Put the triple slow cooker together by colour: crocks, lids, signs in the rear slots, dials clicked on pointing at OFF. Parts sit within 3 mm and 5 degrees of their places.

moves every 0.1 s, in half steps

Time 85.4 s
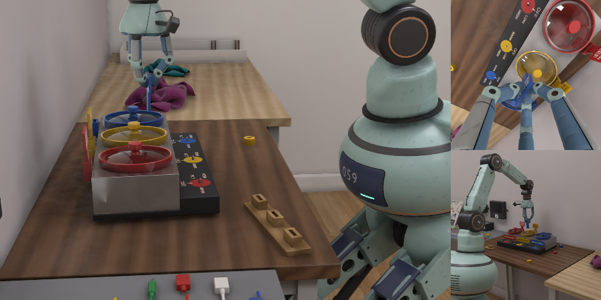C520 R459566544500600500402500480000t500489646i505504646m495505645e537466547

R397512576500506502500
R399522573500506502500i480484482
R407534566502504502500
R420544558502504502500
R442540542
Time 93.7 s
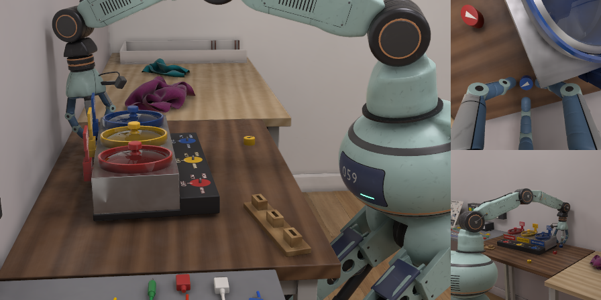C520 R424607589511599501429508430038t500472646i523513646m477514647e498519569

R500504498502502500500
R500512498502504500500
R500522500502506500500
R500526500502508500500
R500522500
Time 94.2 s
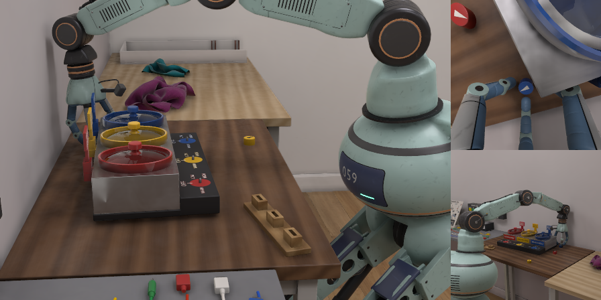C520 R424611589511599502426510434038t500472646i523513646m477514647e498521569

R500516500
R500508500
hold
hold
Rt500504500i496498500m504497500
hold
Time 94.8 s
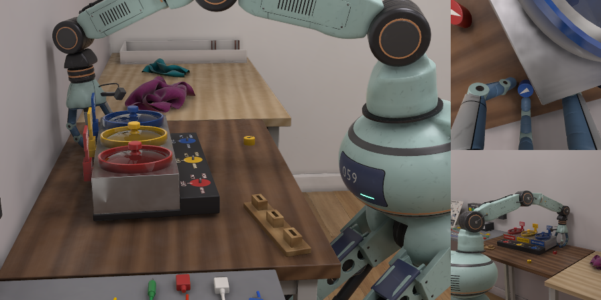C520 R424613589511599502426510434035t500474646i522513646m478513647e497522569

Ri496498500m505497500
Rt500504500i496497500m505497500
Rt500504500i496497500m505497500
Ri496497500m505497500
Rt500499500i499500499m502499499
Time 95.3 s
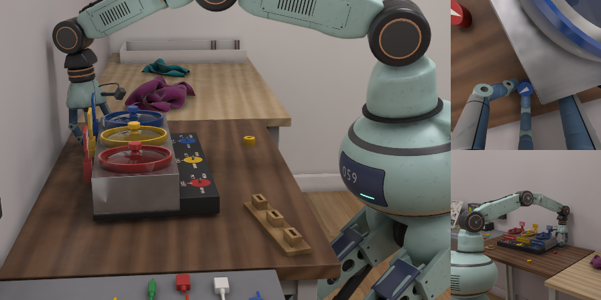C520 R424613589511599502426510434025t500478647i518510647m483509648e497522569

Rt500504498i493496496m507496496
Rt500510496i487493493m513493493
Rt500513494i484491491m516491490
R500496500i485492492m516491491
R500486500
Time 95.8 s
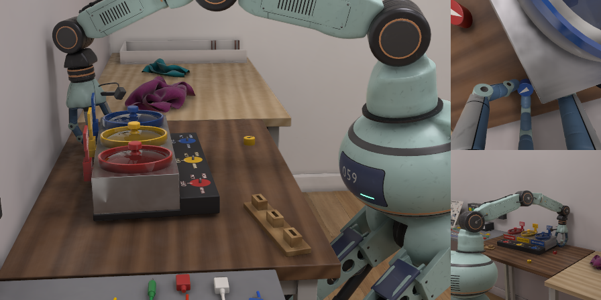C520 R424612589511599502426510434022t500480646i517509646m485509646e497522569

R500466500m515491492
R500446500
R500428500i485491492
R500416500
R502410500
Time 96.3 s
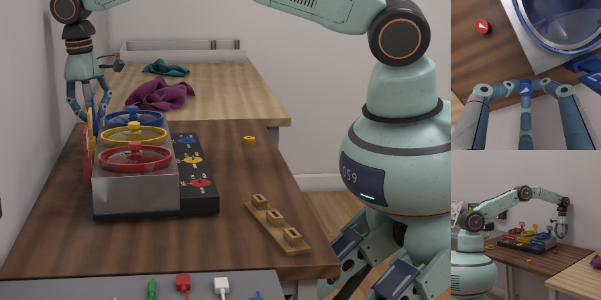C520 R424594588511599502426510434022t500480645i516509646m485509646e500514569

R504410499500498500500
R514420498498490500500
R531438493498476500500
R556458485496458503500
R579476477496440503500
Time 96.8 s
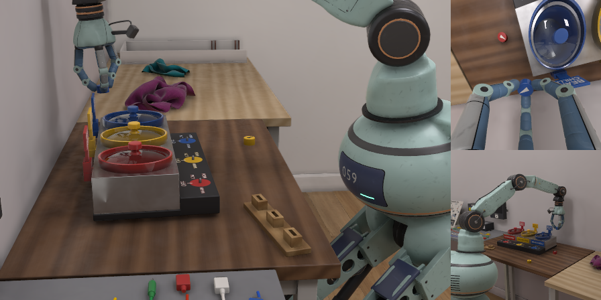C520 R433578586508600502443507418022t500480645i516509646m485509646e508496566

R597488474496428503500
R605496473496422503500
R607502472496420503500
R609506470498418502500
R607516470498420502500
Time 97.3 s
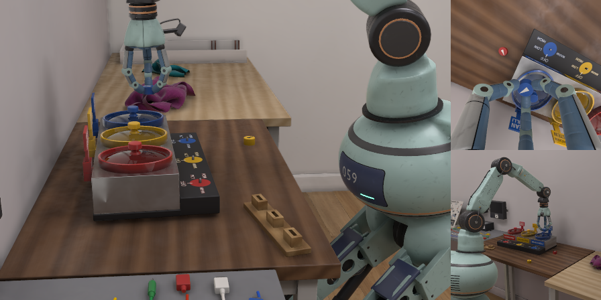C520 R461578578502600504514504401022t500480645i516509646m485509646e529471558

R603530473500422500500
R588548478500434500500
R568566483500448500500
R543570489502468500500
R521566494502484500500
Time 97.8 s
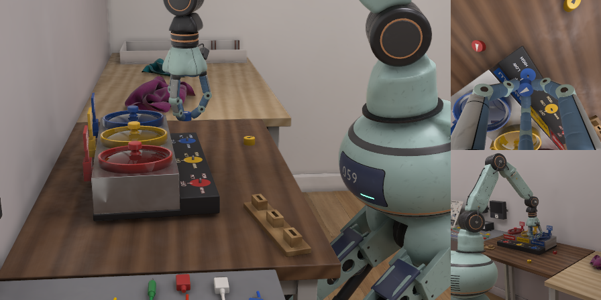C520 R479593573499600505558505418022t500480645i516509646m485509646e537466555

R506552497
R500536500
R500518500m514490492
R500506500
hold
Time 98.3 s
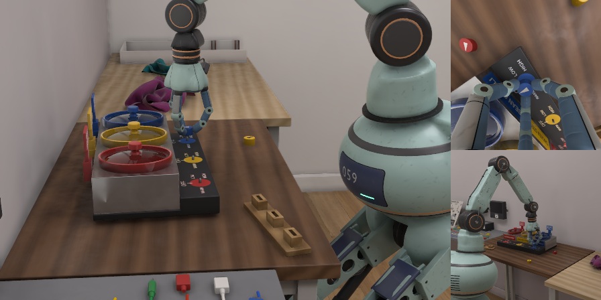C520 R479600573499600505558505419022t500480646i516509646m485508646e532469555

hold
hold
R500502500498500500500
R502506500
R502508500t500512495i486491493
R500510498
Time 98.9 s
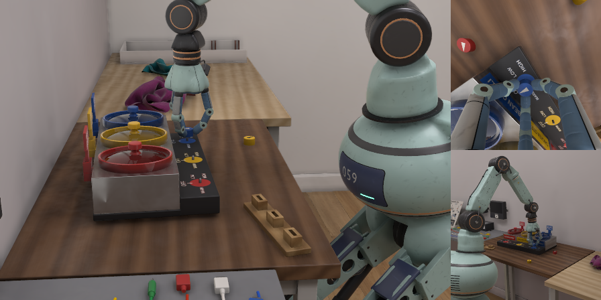C520 R480601573499600504558504419022t500480646i516509646m484508646e532469556

R500510498
R500510500
R500508502
hold
hold
